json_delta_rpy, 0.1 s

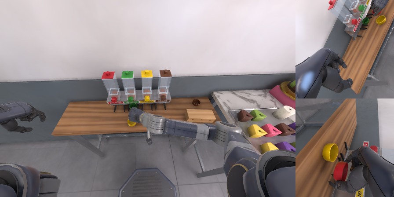R 462 47 863, 71 -8 -70, 11 99 -1, 31, tips 15 16 124, 14 79 125, 6 44 69, -9 40 61, -21 40 56. L 316 430 1052, 8 15 -98, -87 49 0, 18, tips 15 -23 124, 15 -70 125, 6 -43 75, -9 -40 66, -21 -39 60. Base. Camera 110 -2 1421, 65 -3 -76, -4 -100 0

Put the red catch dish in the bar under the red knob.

{"right": {"position": {"x": 2.5, "y": 23.4, "z": 1.8}, "rotation": {"roll": 0.1, "pitch": -0.2, "yaw": 1.0}, "grip": 0.16, "little": {"little_x": -0.2, "little_y": 0.0, "little_z": -1.0}}, "left": {"position": {"x": 0.0, "y": 0.4, "z": -0.2}}}
